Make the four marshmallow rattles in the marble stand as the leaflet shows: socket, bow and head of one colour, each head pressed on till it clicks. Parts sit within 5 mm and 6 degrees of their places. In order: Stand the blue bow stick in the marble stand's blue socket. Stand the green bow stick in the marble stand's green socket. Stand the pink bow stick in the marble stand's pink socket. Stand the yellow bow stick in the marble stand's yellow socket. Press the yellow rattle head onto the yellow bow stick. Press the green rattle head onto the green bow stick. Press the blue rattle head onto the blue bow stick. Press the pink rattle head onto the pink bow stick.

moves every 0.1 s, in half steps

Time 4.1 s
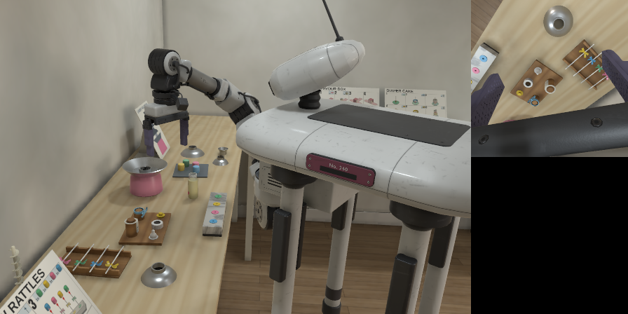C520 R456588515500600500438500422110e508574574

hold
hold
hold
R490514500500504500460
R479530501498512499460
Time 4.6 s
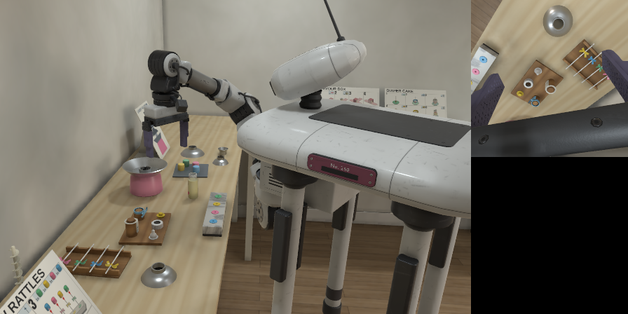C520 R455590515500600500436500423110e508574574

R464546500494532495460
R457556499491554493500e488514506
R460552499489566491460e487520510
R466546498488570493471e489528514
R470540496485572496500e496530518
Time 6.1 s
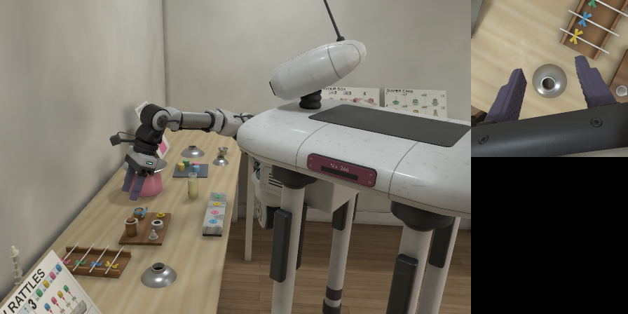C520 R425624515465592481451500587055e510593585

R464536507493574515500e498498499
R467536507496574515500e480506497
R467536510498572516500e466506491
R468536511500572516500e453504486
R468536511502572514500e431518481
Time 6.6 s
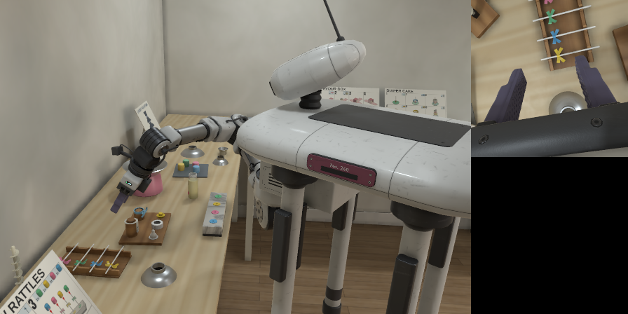C520 R416634518448585510517500598055e504594583

R470536512503574515500e425504469
R472536513506574515500e428476453
R474534513510574513500e425466440
R476534511511574512500
R477534513511572512500
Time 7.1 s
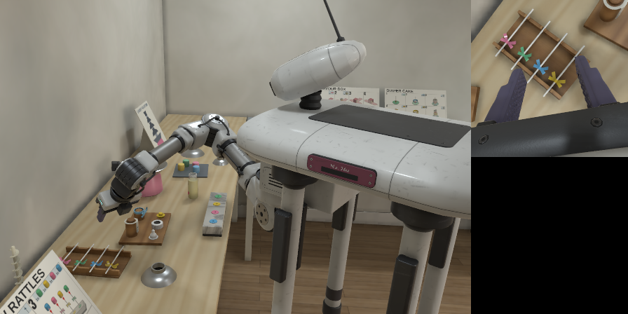C520 R409644521459577549576500564055e483590570

R478534511513572510500
R480536509515574507500e420504421
R478540508516572505500e422516418
R472550506515568504500e428528417
R465562505513562503500e436524411
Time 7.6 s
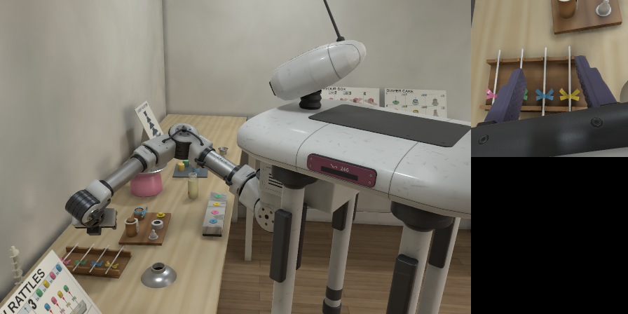C520 R402656524498566575600500503055e461594549

R459560503509538502500e452518426
R460552502503514500500e468524454
R472540500500504500500
R482526501
R490512500
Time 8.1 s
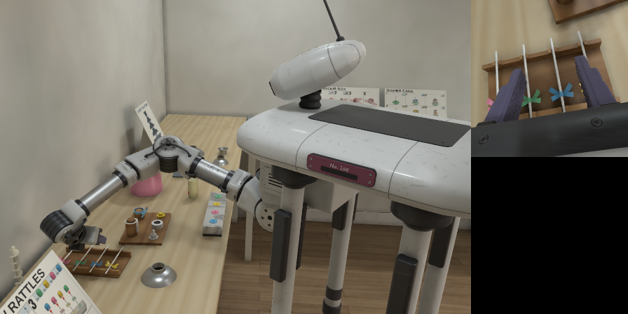C520 R394667524508564577599500490055e452600537

hold
hold
hold
R502508507500498500465
R503518515
R505536529
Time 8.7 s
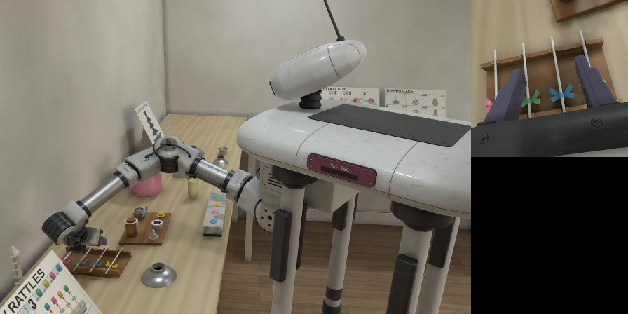C520 R394669526507564577600500491055e453601538

R506552541
R508560542
R507558536497500500500
R504548524
R501540511500500500500
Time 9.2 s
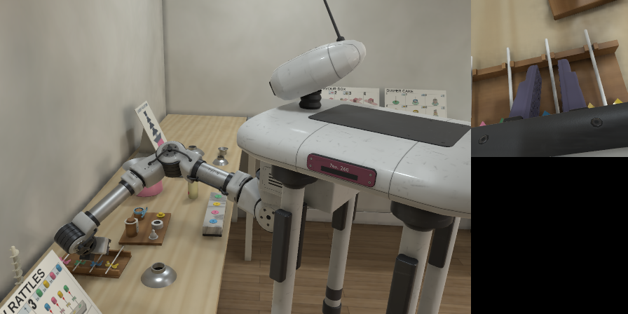C520 R396683535507565576600500491020e454607544

R500526503
R500516500
R500506500
hold
hold
R500500500500500500480
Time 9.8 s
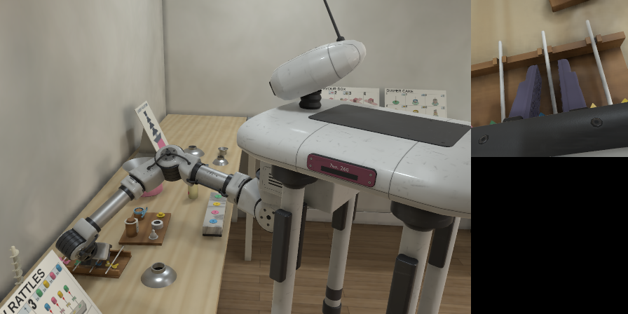C520 R396687536507564576600500491020e453610544

hold
hold
hold
hold
hold
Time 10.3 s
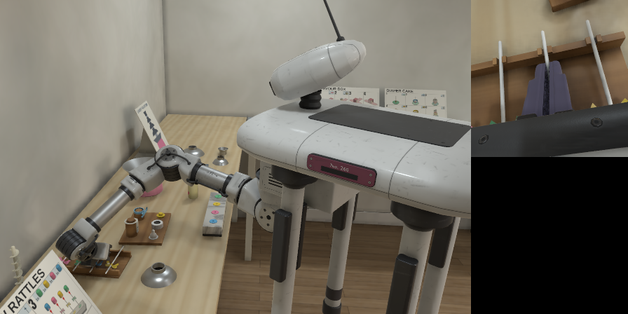C520 R396687536507564576600500491003e453610544

R500490500
R500472500
R506450505497498500500
R519432518494494501500
R538424535484482500500
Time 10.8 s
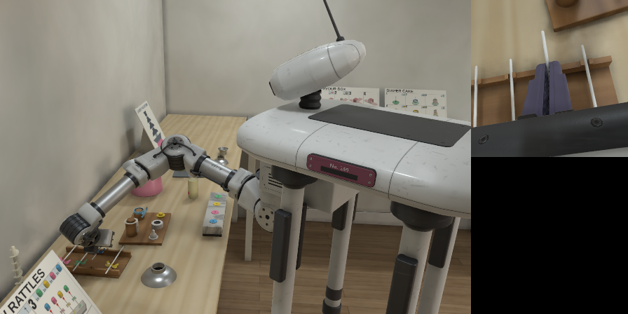C520 R399675538503567574600500495003e457602548

R559426552471464498500
R570434560465450495500
R571446559468444492500
R571456556470444489500e663488604
R573464556467444484500e665560613
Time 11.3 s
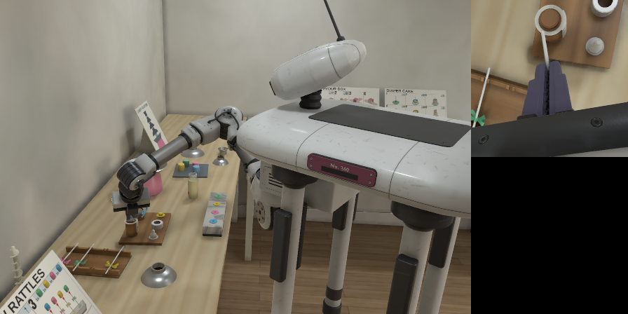C520 R418659553479586547591499542003e495586576

R576470558463444479500e657608604
R575476557458448472500e627596568
R574484551456452462500e589554532
R570490543456458455500e551522513
R570492540459460449500e513516506
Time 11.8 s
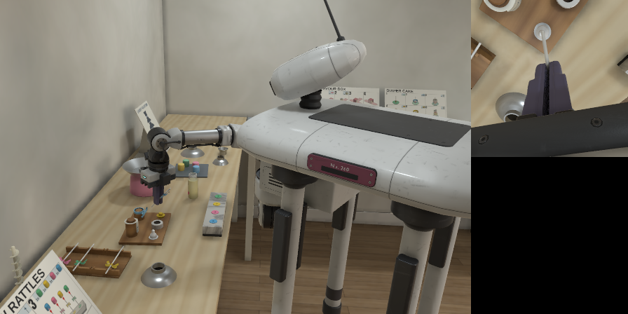C520 R438654566498600502563500578003e525603591

R570494540461462446500e490502500
R570498543466462443500e475474490
R572500547472460442500e462456483
R576504552476462443500e462462483
R584516559483466451500e478468485
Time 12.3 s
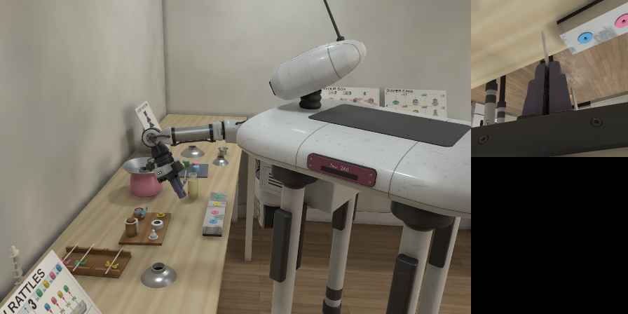C520 R459655579550585483531500595003e520598589

R585528560490472461500e499476492
R572536544495482478500e517494501
R554540525499492492500
R535534510
R518522504
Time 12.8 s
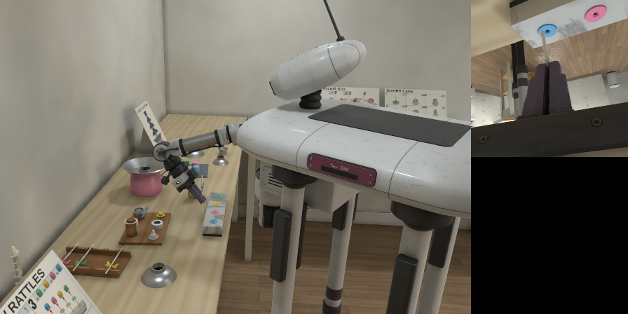C520 R474663587563577487520500598003e525596589

R507510501
hold
hold
R501500498
R510504497
R520510498
